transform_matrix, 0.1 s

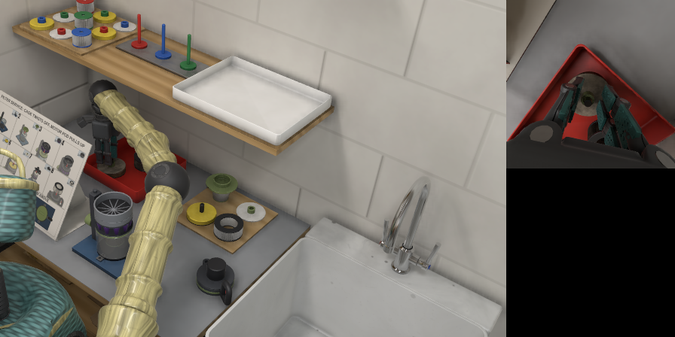R 863 263 62, 0 -1 -100, 99 15 0, 34. Base. Camera -576 -673 1261, 78 23 -58, 35 -93 10
matrix: -0.152 0.988 0.002 0.863 0.988 0.152 -0.011 0.263 -0.012 0.000 -1.000 0.062; gripper: 0.034
base: 0.000 0.000 0.000

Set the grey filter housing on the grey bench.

matrix: -0.152 0.988 0.003 0.857 0.988 0.152 -0.011 0.257 -0.011 0.001 -1.000 0.076
